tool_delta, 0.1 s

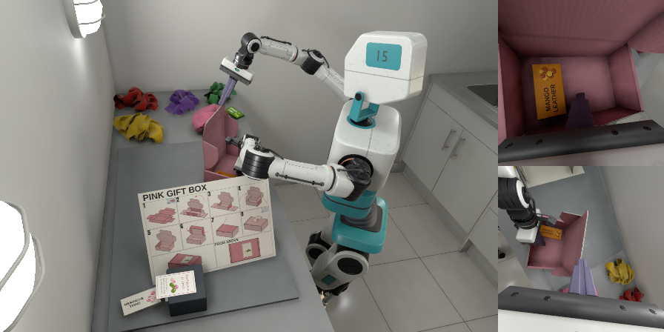R -66 727 1300, -39 91 -10, -88 -35 31, 0. L 16 1022 1226, -14 89 44, 33 -38 87, 0. Base. Camera 1932, 4 63 78, 100 -6 0

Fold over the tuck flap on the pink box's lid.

R498501505501500501500 L494491514502498500500 B500500500
